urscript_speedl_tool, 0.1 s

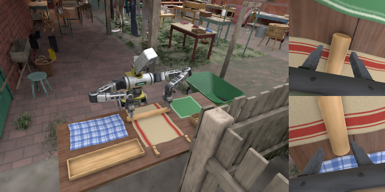R -83 1010 1218, 1 100 0, 40 -1 -92, 62. L 262 1009 1370, 0 100 0, 40 0 -92, 62. Base. Camera 1079, 3 55 83, 100 -5 0

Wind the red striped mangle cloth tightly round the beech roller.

speedl(in_tool([0.122, -0.091, -0.008, 0.00, 0.00, 0.00]), a=5) # right
rq_move(111) # right
speedl(in_tool([-0.151, -0.096, -0.008, 0.00, 0.00, 0.00]), a=5) # left
rq_move(111) # left
set_base([0.000, 0.000, 0.00])
